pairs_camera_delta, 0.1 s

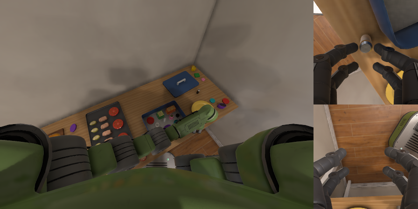R 542 333 606, 0 50 87, -89 39 -22, 61, tips 19 -38 146, 18 38 147, -18 38 146, -18 -38 147. L 273 171 778, 0 49 87, 0 -87 49, 24, tips 19 20 147, 18 -20 147, -18 -20 147, -18 21 147. Base. Head 0 60. Camera 818, 0 -50 -87

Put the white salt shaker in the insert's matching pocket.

R: grip=-1 thumb thumb_x=+0 thumb_y=+0 thumb_z=+0 index index_x=+0 index_y=+0 index_z=+0 middle middle_x=+0 middle_y=+0 middle_z=+0 ring ring_x=+0 ring_y=+0 ring_z=+0 | L: position x=+0 y=+4 z=+6 rotation rx=+0.0 ry=+0.1 rz=-0.1 grip=-20 thumb thumb_x=+0 thumb_y=-4 thumb_z=-1 index index_x=+0 index_y=+7 index_z=-2 middle middle_x=+0 middle_y=+7 middle_z=-2 ring ring_x=+0 ring_y=-7 ring_z=-2 | base forward=+0 left=+0 turn_left=+0.0
